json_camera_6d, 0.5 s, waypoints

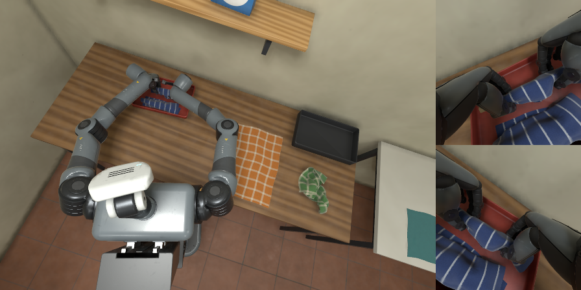R -241 -296 1251, -36 49 80, 9 -83 55, 12, tips 16 29 124, 25 59 126, 6 57 124, -13 40 66. L -348 -318 1246, 7 56 82, -12 82 -55, 14, tips 16 -29 124, 25 -59 124, 6 -60 125, -13 -40 65. Base. Camera 1146, 11 -33 -94
{"right": {"position": [-0.241, -0.296, 1.251], "rotation": [-0.929, -0.270, -0.252, 0.092, -0.829, 0.551], "gripper": 0.012, "thumb": [0.016, 0.029, 0.124], "index": [0.025, 0.059, 0.126], "middle": [0.006, 0.057, 0.124], "ring": [-0.013, 0.040, 0.066]}, "left": {"position": [-0.348, -0.318, 1.246], "rotation": [0.991, 0.059, -0.120, -0.116, 0.824, -0.554], "gripper": 0.014, "thumb": [0.016, -0.029, 0.124], "index": [0.025, -0.059, 0.124], "middle": [0.006, -0.060, 0.125], "ring": [-0.013, -0.040, 0.065]}, "base": [0.000, 0.000, 0.000]}

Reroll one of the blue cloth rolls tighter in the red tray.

{"right": {"position": [-0.240, -0.304, 1.269], "rotation": [-0.931, -0.263, -0.253, 0.113, -0.867, 0.485], "gripper": 0.008, "thumb": [0.017, 0.031, 0.124], "index": [0.025, 0.056, 0.124], "middle": [0.006, 0.057, 0.125], "ring": [-0.013, 0.040, 0.065]}, "left": {"position": [-0.346, -0.328, 1.264], "rotation": [0.988, 0.084, -0.131, -0.138, 0.857, -0.496], "gripper": 0.011, "thumb": [0.017, -0.031, 0.124], "index": [0.025, -0.059, 0.124], "middle": [0.006, -0.059, 0.124], "ring": [-0.013, -0.040, 0.065]}, "base": [0.000, 0.000, 0.000]}
